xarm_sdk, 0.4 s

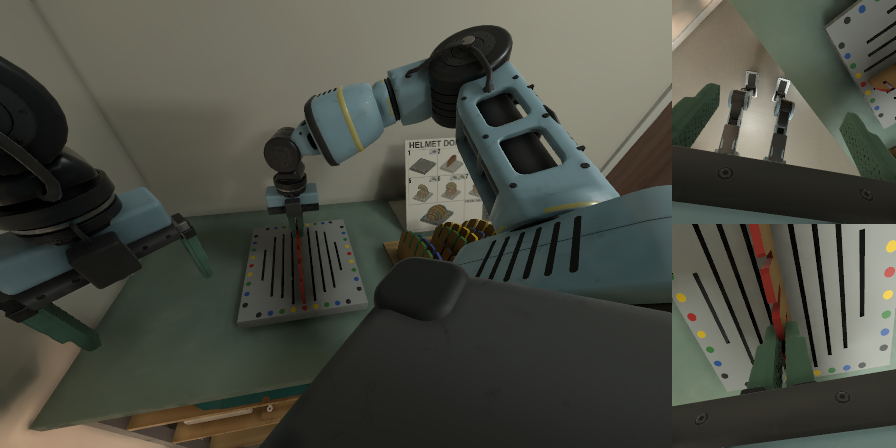R 521 -316 142, -1 1 -100, -63 -77 -1, 6. L 431 -30 280, 0 0 -100, 0 -100 0, 110. Base. Head -49 40. Camera 170 -64 519, 50 -57 -64, -75 -66 0
right.set_servo_cartesian([520.9, -316.3, 141.5, -179.7, 0.8, -39.4])
right.set_gripper_position(43)
left.set_servo_cartesian([431.4, -30.5, 279.8, 180.0, 0.0, 0.1])
left.set_gripper_position(850)
base.move(0.0, 0.0, 0.0)
head.move(-48.7, 40.1)

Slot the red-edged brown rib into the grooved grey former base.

right.set_servo_cartesian([520.9, -316.1, 141.2, -179.7, 0.8, -39.4])
right.set_gripper_position(158)
left.set_servo_cartesian([431.3, -30.4, 279.8, 180.0, 0.0, 0.1])
base.move(-0.1, 0.0, 0.0)
